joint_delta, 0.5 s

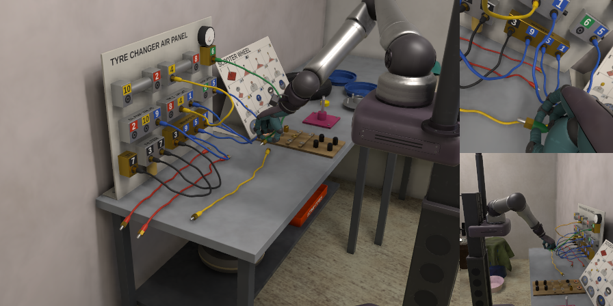R joints 60 79 56 129 34 -56 -69, 449 -18 924, -1 11 -99, 96 -27 -3, 1, tips 17 35 106, 19 57 107, 7 45 62, -10 43 56, -22 42 51. Torso joints 839. Base. Camera -173 1310 1616, 44 -78 -45, -87 -50 1

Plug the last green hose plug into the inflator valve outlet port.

R499493579439606417609499t502513492i502487492m500500500r500499500l500499500 B500500500
